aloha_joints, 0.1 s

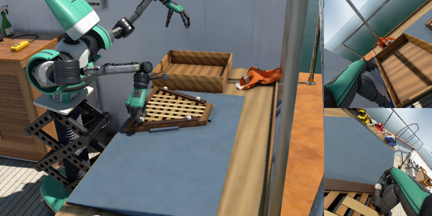R joints 130 39 -117 104 87 -108 147, 510 -236 904, 0 -1 -100, 1 -100 1, 6, tips 18 34 106, 18 64 107, 7 45 65, -10 42 57, -22 41 52. L joints 57 82 0 99 84 -98 9, 462 473 1101, 0 0 -100, -100 0 0, 96, tips 15 12 123, 21 -106 124, 4 -106 125, -12 -107 122, -28 -104 102. Torso joints 164. Base. Camera 1051 -1440 1677, -31 82 -48, 95 32 -6
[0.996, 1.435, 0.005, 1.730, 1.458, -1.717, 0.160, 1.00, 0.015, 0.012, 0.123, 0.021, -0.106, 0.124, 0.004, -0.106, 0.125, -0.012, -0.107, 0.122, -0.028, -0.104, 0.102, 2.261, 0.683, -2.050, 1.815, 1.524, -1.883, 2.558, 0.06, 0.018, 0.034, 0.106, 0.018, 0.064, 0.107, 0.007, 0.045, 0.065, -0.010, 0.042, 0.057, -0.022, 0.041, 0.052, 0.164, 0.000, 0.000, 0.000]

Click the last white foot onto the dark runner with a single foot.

[0.999, 1.435, 0.002, 1.730, 1.457, -1.718, 0.161, 1.00, 0.015, 0.012, 0.123, 0.021, -0.106, 0.124, 0.004, -0.106, 0.125, -0.012, -0.107, 0.122, -0.028, -0.104, 0.102, 2.254, 0.686, -2.053, 1.816, 1.516, -1.876, 2.559, 0.00, 0.018, 0.037, 0.104, 0.017, 0.063, 0.106, 0.007, 0.045, 0.065, -0.011, 0.042, 0.057, -0.021, 0.040, 0.053, 0.164, 0.000, 0.000, 0.000]
